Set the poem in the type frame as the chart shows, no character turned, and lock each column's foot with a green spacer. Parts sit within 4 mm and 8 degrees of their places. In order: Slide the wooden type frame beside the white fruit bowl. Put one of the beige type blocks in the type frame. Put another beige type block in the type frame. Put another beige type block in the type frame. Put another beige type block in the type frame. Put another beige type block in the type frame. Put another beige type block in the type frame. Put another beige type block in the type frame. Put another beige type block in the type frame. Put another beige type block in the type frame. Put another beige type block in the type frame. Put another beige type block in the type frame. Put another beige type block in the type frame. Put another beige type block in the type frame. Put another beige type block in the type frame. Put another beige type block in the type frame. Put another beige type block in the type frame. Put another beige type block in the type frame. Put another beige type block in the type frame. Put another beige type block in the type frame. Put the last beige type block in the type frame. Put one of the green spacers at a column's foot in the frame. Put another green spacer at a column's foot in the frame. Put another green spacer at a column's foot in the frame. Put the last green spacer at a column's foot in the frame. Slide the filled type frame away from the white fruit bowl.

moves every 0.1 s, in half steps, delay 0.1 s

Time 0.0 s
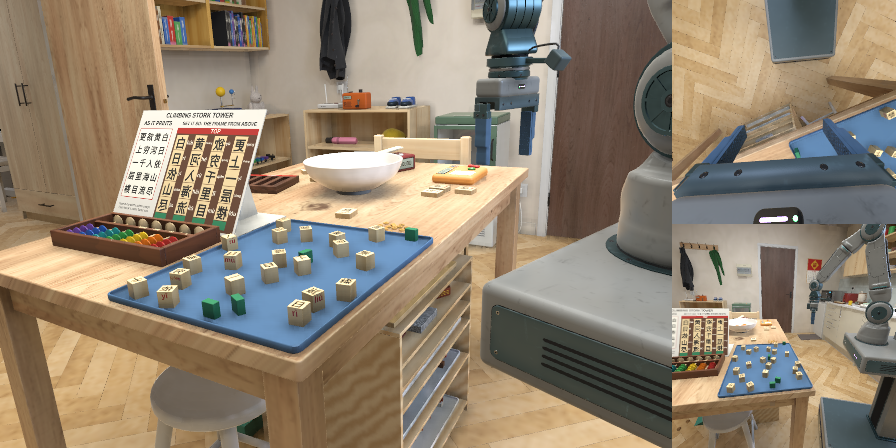C516 R573538461500600499422499438110e589418401

hold
B500500498
B500500494
B500500487
B501500479
B501500472
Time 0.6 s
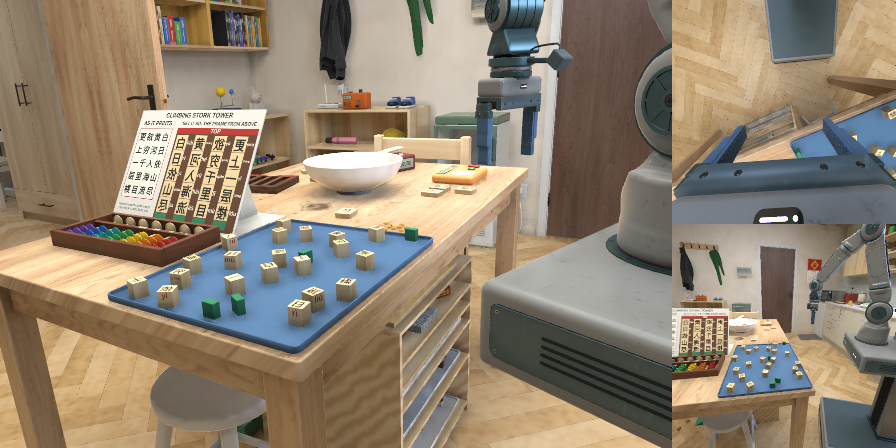C516 R575538462500600499420499439110e590418402

R502500501 B501500465
B501500460
B501500454
B501500449
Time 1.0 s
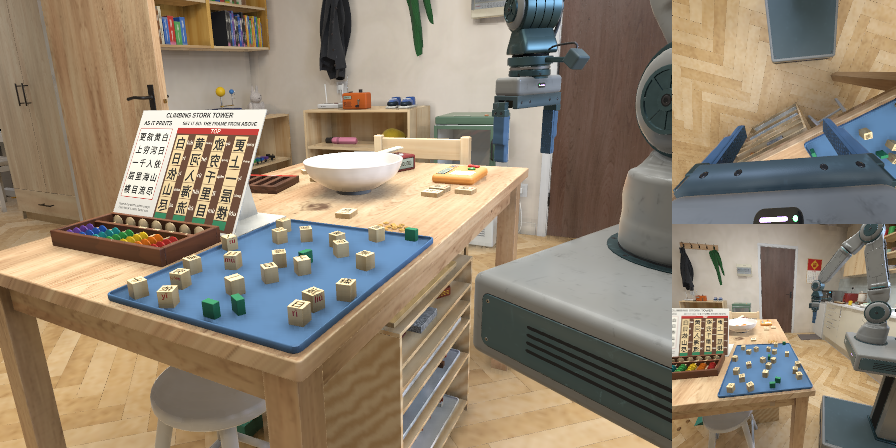C516 R585538465500600499415499448110e594418403

B501500443
B501500438
B502500433
B502500429
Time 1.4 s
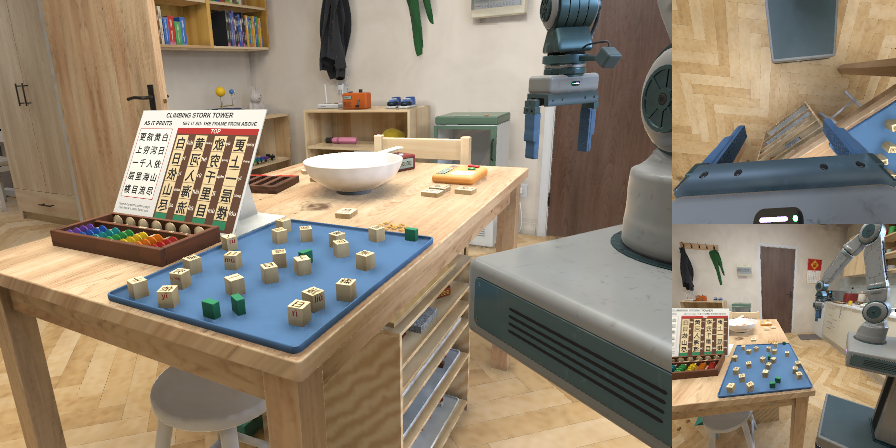C516 R599538467500600499408499461110e599418405

R502500501 B502500425
B502500421
B502500418
B502500415
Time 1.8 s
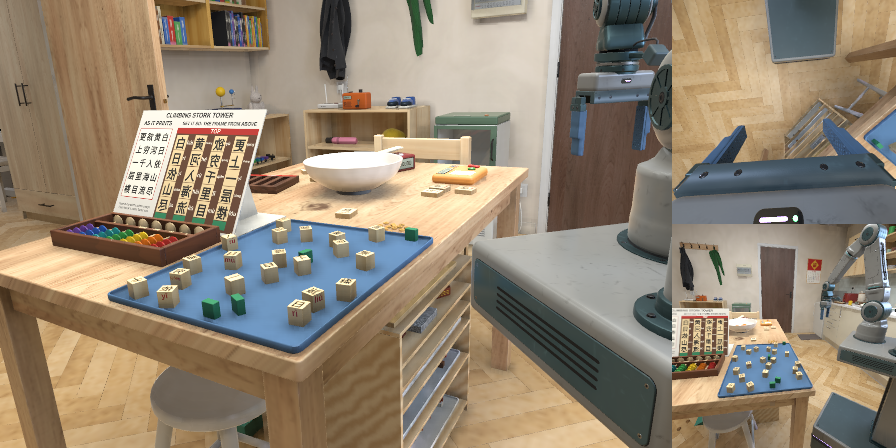C516 R621538467500600499402499481110e607418406

B502500413
B502500411
B502500411
B502500410
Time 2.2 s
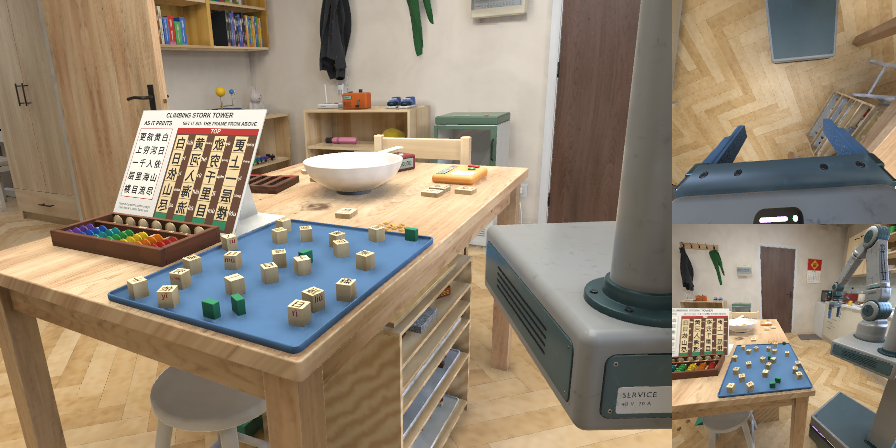C516 R648538459499600499400499509110e619418404

B502500410
B502500410
B502500412
B502500414
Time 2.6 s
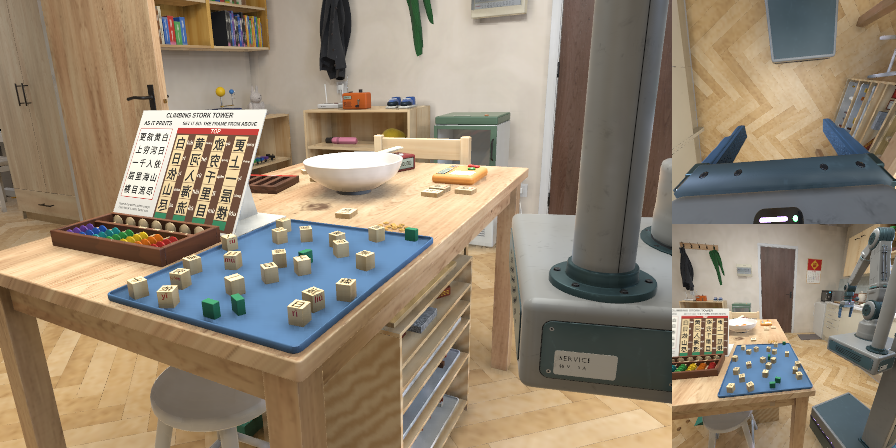C516 R671538446499600499406499534110e628418400

B502500416
B502500418
B502500421
B502500425
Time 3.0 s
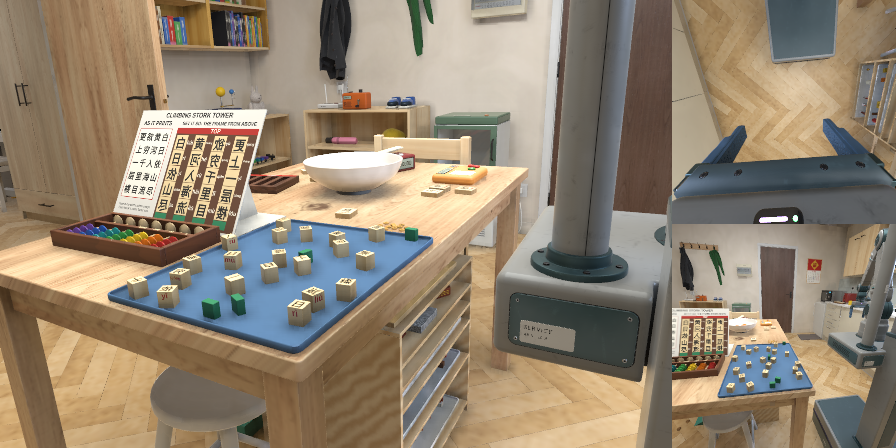C516 R686538431499600500415499553110e634418396

B502500430
B502500434
B502500439
B502500444
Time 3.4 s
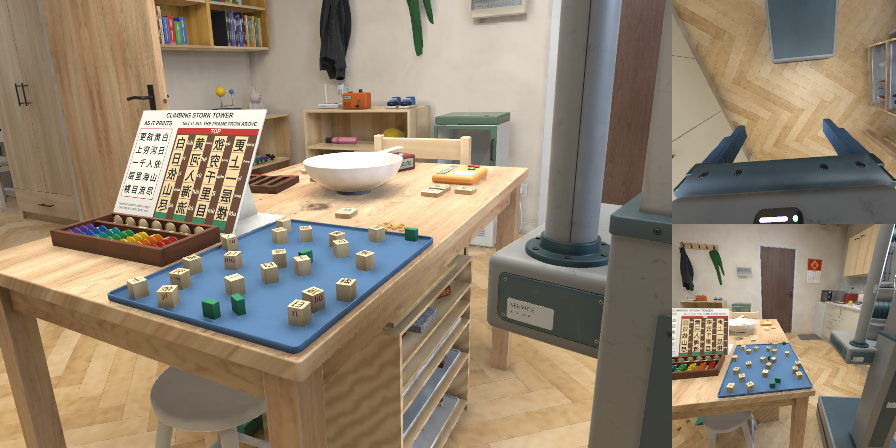C516 R698538414499600500428499570110e640418390

R499500502 B501500450
B501500456
B501500462
B501500468
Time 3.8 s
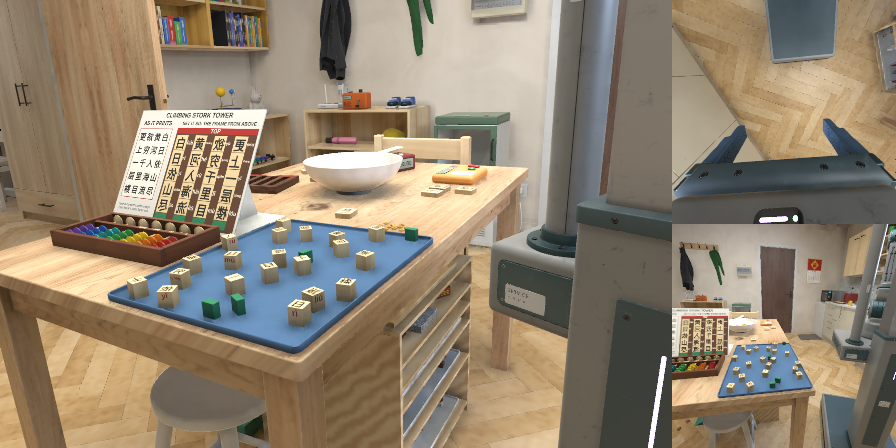C516 R704538398499600500441499580110e643418384

B501500475
B500500482
B500500488
R499500502
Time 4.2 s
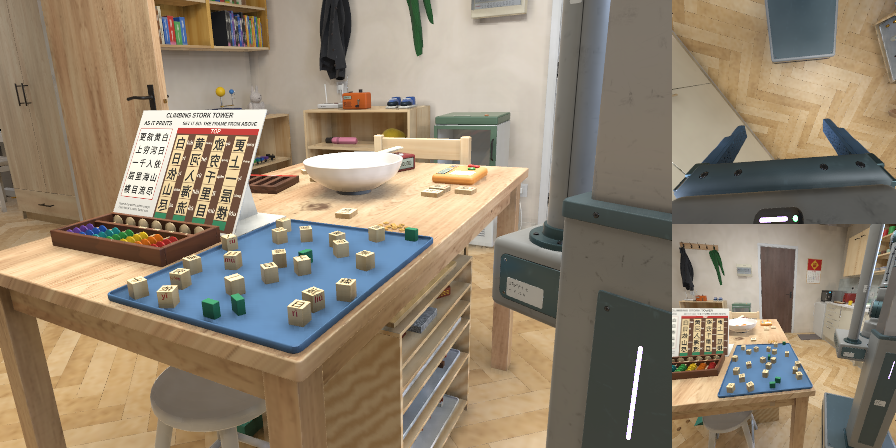C516 R706538392499600500446499584110e644418382

hold
hold
hold
hold
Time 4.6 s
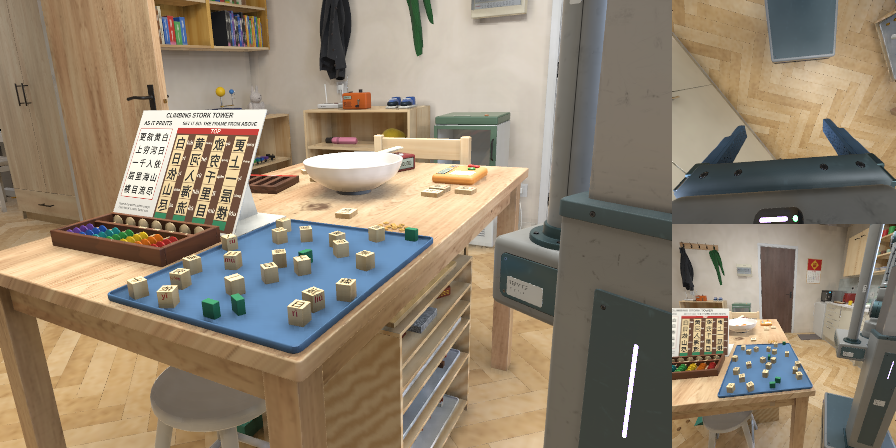C516 R706538391499600500447499585110e644418382

B502500503
B504500508
B508500515
B512500523
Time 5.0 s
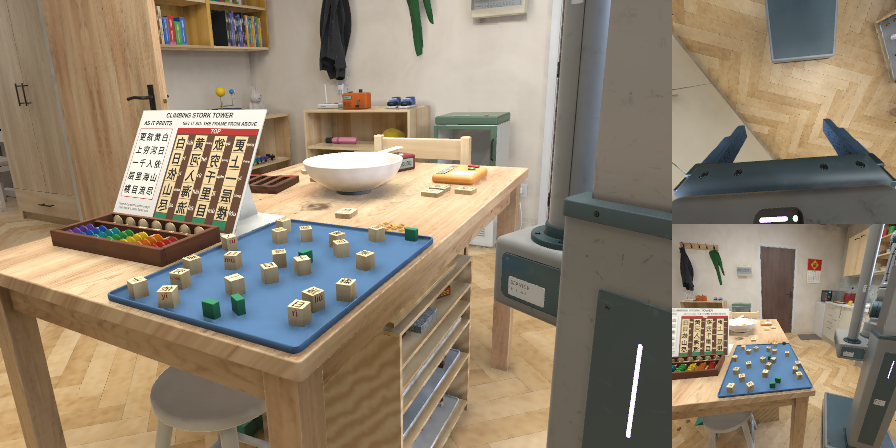C516 R707538393499600500446499584110e645418383

B516500530
R501500503 B519501537
B522501542
R499500502 B525501548
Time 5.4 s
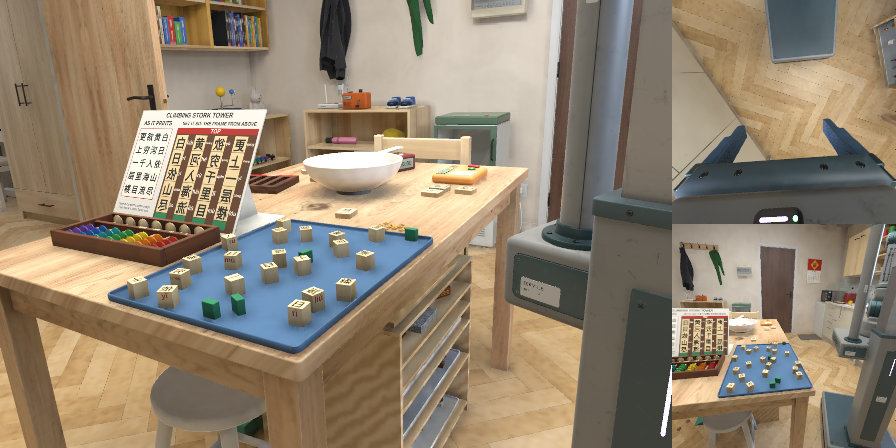C516 R710538407499600500438499578110e649418389

B528501552
B531502559
B533502564
B536502568
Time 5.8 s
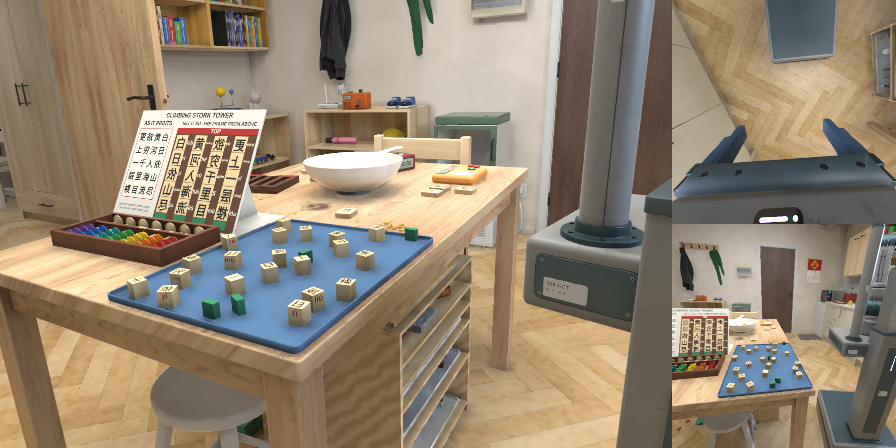C516 R712538433499600500425499566110e656418407

B538503571
B540503577
R499500502 B542503580
B543503581
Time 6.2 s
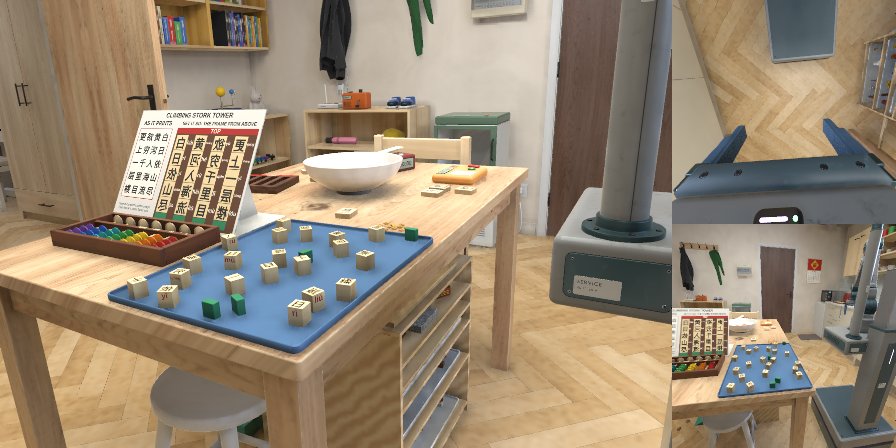C516 R709538461499600500414499550110e659418421

B544504584
B545504587
B546504587
B547504586
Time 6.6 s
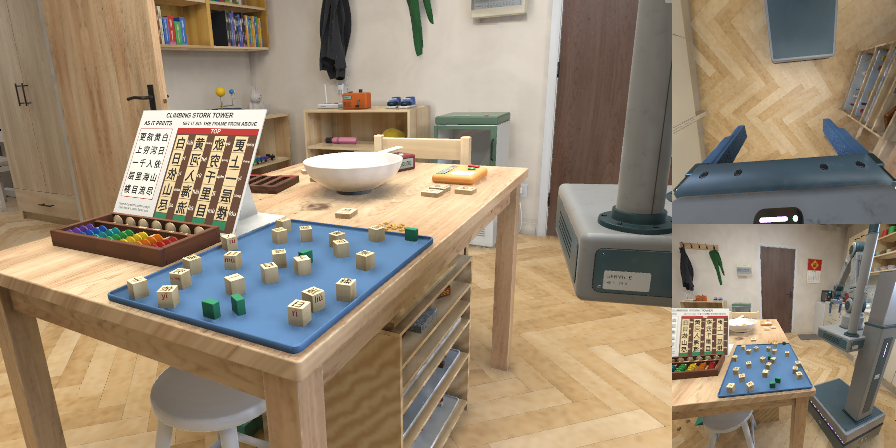C516 R698538496499600499404499527110e659418444

B547504587
B546504587
B545504586
B544504585
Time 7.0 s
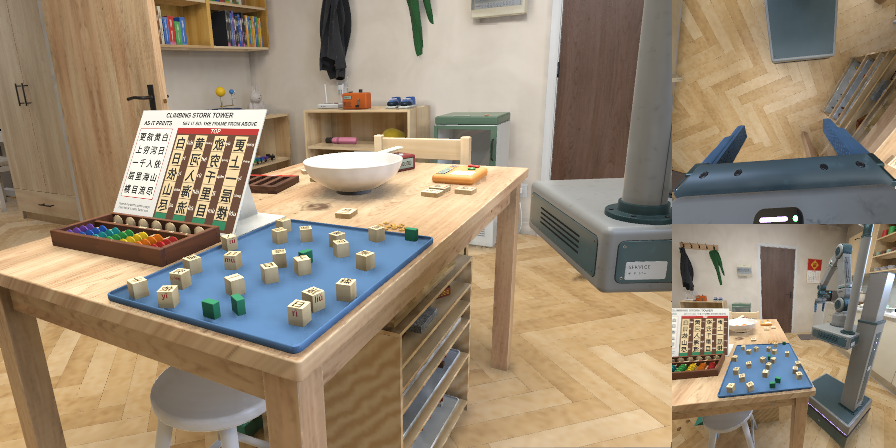C516 R678538527499600499400499502110e653418468

B544504582
B542504579
B541504576
B539503572
